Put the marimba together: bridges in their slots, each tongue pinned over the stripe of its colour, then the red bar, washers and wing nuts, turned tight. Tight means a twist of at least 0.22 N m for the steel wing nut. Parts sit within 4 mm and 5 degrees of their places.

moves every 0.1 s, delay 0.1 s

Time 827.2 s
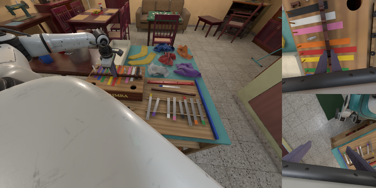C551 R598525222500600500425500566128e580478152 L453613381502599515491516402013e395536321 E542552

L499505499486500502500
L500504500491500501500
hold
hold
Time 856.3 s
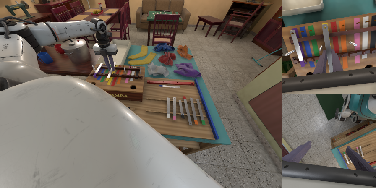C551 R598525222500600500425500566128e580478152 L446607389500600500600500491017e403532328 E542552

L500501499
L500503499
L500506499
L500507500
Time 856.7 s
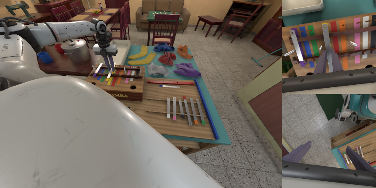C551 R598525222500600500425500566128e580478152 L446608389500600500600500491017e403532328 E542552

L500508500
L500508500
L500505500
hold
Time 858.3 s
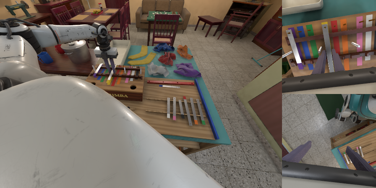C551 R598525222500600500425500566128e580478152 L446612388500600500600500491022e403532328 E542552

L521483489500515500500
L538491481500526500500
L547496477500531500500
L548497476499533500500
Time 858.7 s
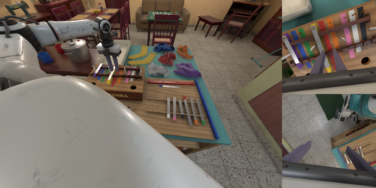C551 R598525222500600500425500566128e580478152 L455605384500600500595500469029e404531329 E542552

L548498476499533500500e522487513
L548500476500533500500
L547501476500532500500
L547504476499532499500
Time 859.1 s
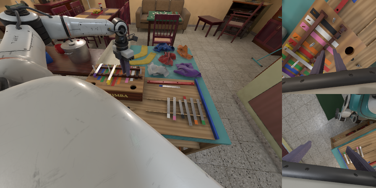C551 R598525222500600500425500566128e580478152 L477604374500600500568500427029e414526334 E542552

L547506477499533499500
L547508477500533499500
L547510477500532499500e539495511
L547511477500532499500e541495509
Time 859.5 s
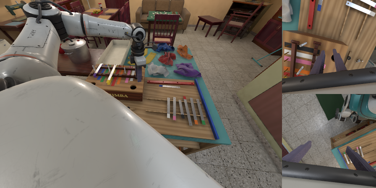C551 R598525222500600500425500566128e580478152 L498607363500600500524500403029e428524340 E542552

L547512477500533499500
L547512477500533499500
L546512477500532500500
L547511477500532499500
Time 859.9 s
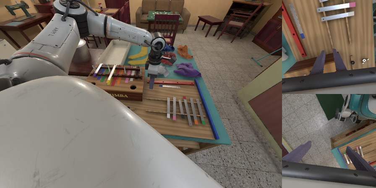C551 R598525222500600500425500566128e580478152 L519612353500600500474500404029e447523344 E542552

L547511477500533499500
L546511477500533499500
L547512477500533499500e546508490
L547512477500533499500
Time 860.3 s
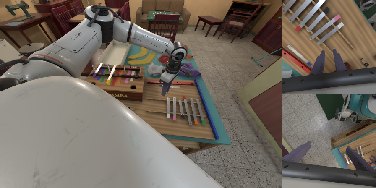C551 R598525222500600500425500566128e580478152 L540617343500600499430499428029e468527343 E542552

L546512477501532499500
L546512477501532499500
L546512477500533500500
L544512478500531500500
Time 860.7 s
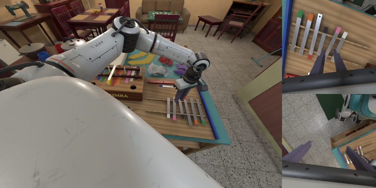C551 R598525222500600500425500566128e580478152 L560623332500600500404500471029e489533335 E542552

L535512483500524499500
L523511489501516499500
L511507496501508499500
hold
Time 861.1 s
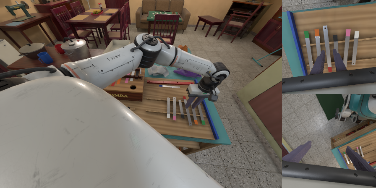C551 R598525222500600500425500566128e580478152 L576628325499600499400499508029e504540324 E542552

hold
L500500500
L500502500
L500512501
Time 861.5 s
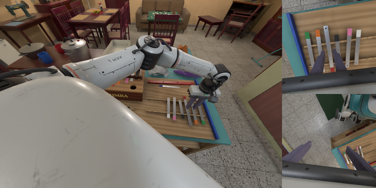C551 R598525222500600500425500566128e580478152 L576629325500600500400500510029e504540324 E542552

L499522502
L500526501
L500523500
L500514500
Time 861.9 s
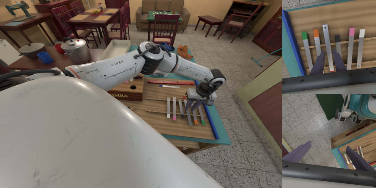C551 R598525222500600500425500566128e580478151 L576637325500600500400500510029e505545322 E542552

hold
hold
L500500500500500500471
hold
hold
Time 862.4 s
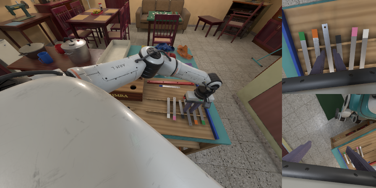C551 R598525222500600500425500566128e580478152 L576641325500600500400500509029e506547321 E542552

hold
hold
hold
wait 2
L499489500
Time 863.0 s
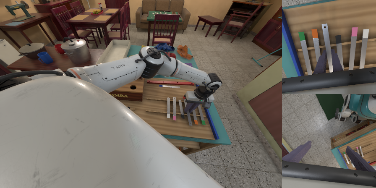C551 R598525222500600500425500566128e580478152 L576641325500600500400500509017e506547321 E542552

L496477502500497500500
L483470510500487500500
L469470517499477500500
L460473521499470500500e460473531
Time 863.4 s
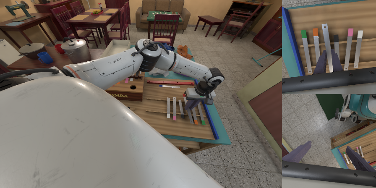C551 R598525222500600500425500566128e580478152 L573632327500600500400500501017e501541326 E542552

L456477522499467500500e459474526
L454480523499466501500e458479522
L454480523499466501500
L455479524500466501500
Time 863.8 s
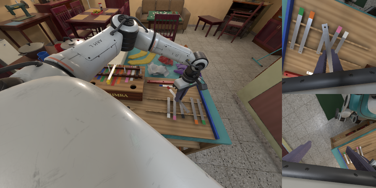C551 R598524222500600500425500566128e580478152 L554621336501600500411501454017e483530338 E542552

L454480524500466501500
L455479523499466501500
L455480523499466501500
L455480523500466501500
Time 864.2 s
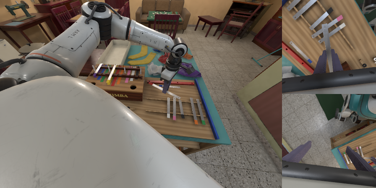C551 R598525222500600500425500566128e580478152 L534612346501600500446500416017e462524343 E542552

L455479523500466501500e456488498
L455479524500466501500
L455480524500467501500
L455482523500467501500
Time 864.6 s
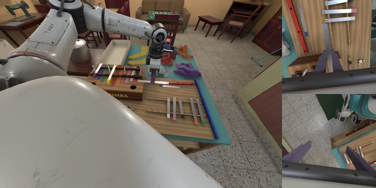C551 R598525222500600500425500566128e580478152 L514603357501600500495500400017e442520343 E542552

L455483523500466500500
L455487523500466500500
L455492524500467501500
L454497524500467501500e474505490
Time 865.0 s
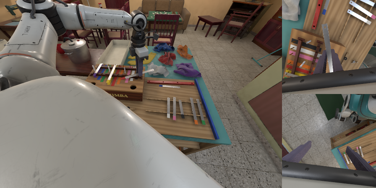C551 R598525222500600500425500566128e580478152 L494596367501600500546499411017e424521339 E542552

L454503524500466501500
L454507524500466501500
L453511524500467501500
L454515524500468501500
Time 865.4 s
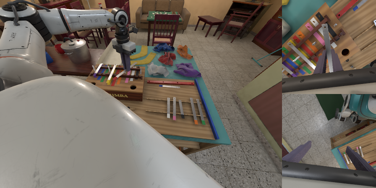C551 R598525222500600500425500566128e580478152 L474597377501600499584499446017e413525334 E542552

L457517522500470500500
L469519517501478500500
L482518510501487501500
L492511504500494501500
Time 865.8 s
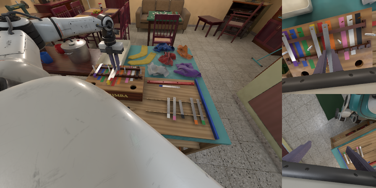C551 R598525222500600500425500566128e580478152 L456604386501600499599499487017e406530330 E542552

hold
hold
hold
hold
L501501500
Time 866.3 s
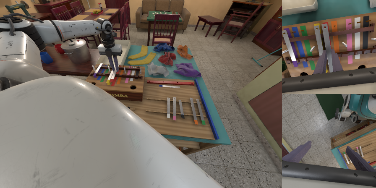C551 R598525222500600500425500566128e580478152 L454607387500600499600500492017e406530330 E542552

L502503501500501500500
L501505501
L501507500
L500508500
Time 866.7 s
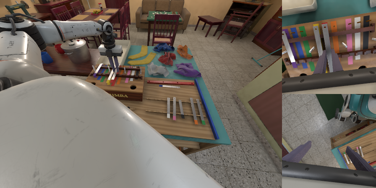C551 R598525222500600500425500566128e580478152 L454609388500600499600500491017e407530330 E542552

L500508500
L500505500
hold
hold
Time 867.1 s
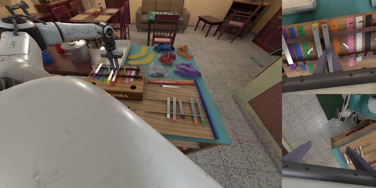C551 R598525222500600500425500566128e580478152 L454612388500600499600500491017e407531331 E542552

L500500500500500500510
L500500500500500500505
hold
hold
hold
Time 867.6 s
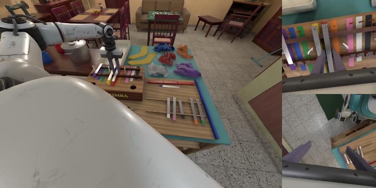C551 R598525222500600500425500566128e580478152 L454612388500600499600500491024e407531331 E542552

hold
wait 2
L502489499
L506480497501500500507
L522483490
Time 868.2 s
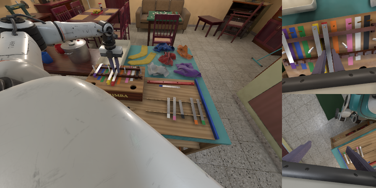C551 R598525222500600500425500566128e580478151 L455608387500600500600500491022e407530330 E542552

L539491483502500500500
L547497478502501500500
L549500477502501499500
L549503478502501499500
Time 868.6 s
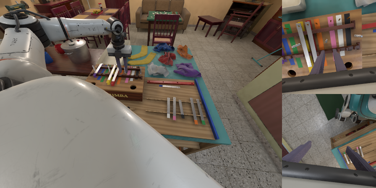C551 R598525222500600500425500566128e580478152 L472605380500600503600500490029e410528333 E542552

L548506478502501499500e526490512
L549508478503501499500
L548509478
L547510478502501499500
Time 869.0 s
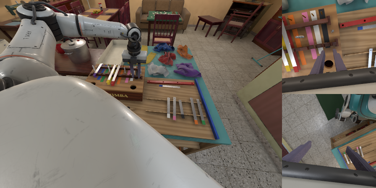C551 R598524222500600500425500566128e580478152 L493608370501600507599500489029e422524338 E542552

L548510478503501499500
L548509478503501499500
L548509478502501499500e545498506
L548509478502500499500e546498503
